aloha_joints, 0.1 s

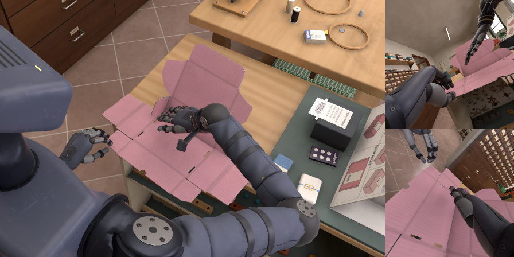R joints 62 36 -78 101 71 -52 -18, 507 -34 856, 12 -2 -99, 22 98 1, 28, tips 56 104 74, 27 143 97, 4 150 106, -18 145 98, -39 121 88. L joints -39 21 -17 125 -106 -18 120, 375 158 831, 76 -19 -62, -63 0 -77, 10, tips 16 -36 123, 21 -59 125, 4 -62 125, -12 -62 121, -28 -64 109. Torso joints 687. Base. Camera -100 -395 1800, 54 30 -78, 52 -86 3
[-0.685, 0.375, -0.293, 2.182, -1.852, -0.320, 2.094, 0.10, 0.016, -0.036, 0.123, 0.021, -0.059, 0.125, 0.004, -0.062, 0.125, -0.012, -0.062, 0.121, -0.028, -0.064, 0.109, 1.080, 0.628, -1.354, 1.771, 1.238, -0.906, -0.316, 0.29, 0.056, 0.104, 0.074, 0.027, 0.143, 0.097, 0.004, 0.150, 0.106, -0.018, 0.145, 0.098, -0.039, 0.121, 0.088, 0.687, 0.000, 0.000, 0.000]

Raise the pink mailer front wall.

[-0.629, 0.446, -0.441, 2.091, -2.025, -0.519, 2.234, 0.16, 0.015, -0.032, 0.124, 0.021, -0.062, 0.125, 0.004, -0.061, 0.126, -0.012, -0.062, 0.121, -0.028, -0.064, 0.109, 1.100, 0.620, -1.354, 1.729, 1.326, -0.929, -0.441, 0.29, 0.056, 0.104, 0.075, 0.027, 0.143, 0.096, 0.004, 0.153, 0.102, -0.018, 0.145, 0.098, -0.040, 0.123, 0.085, 0.687, 0.000, 0.000, 0.000]
